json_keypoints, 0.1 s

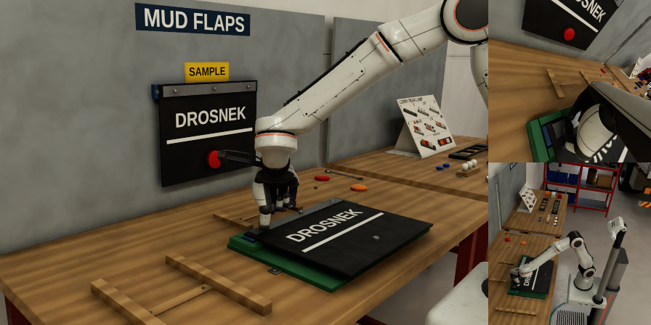R 623 107 43, 2 2 -100, 63 -78 0, 0, tips 24 51 155, 26 80 157, 9 62 98, -14 58 87, -30 57 79. Base. Camera -71 893 460, 68 -70 -23, -72 -70 1
{"arm": {"points": [621.4, 105.2, 162.9, 617.1, 115.0, 43.0, 629.7, 99.4, 42.9], "thumb": [24.0, 51.2, 154.8], "index": [25.8, 79.5, 157.3], "middle": [9.3, 61.7, 97.8], "ring": [-14.0, 58.0, 87.3], "little": [-30.1, 56.9, 78.7]}, "base": [0.0, 0.0, 0.000]}

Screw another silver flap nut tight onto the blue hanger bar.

{"arm": {"points": [621.3, 107.4, 162.0, 620.5, 117.7, 42.0, 625.3, 98.2, 42.0], "thumb": [25.0, 57.5, 151.8], "index": [26.4, 73.7, 154.2], "middle": [9.2, 62.7, 95.9], "ring": [-14.1, 58.8, 85.0], "little": [-30.1, 57.7, 77.3]}, "base": [0.0, 0.1, 0.000]}
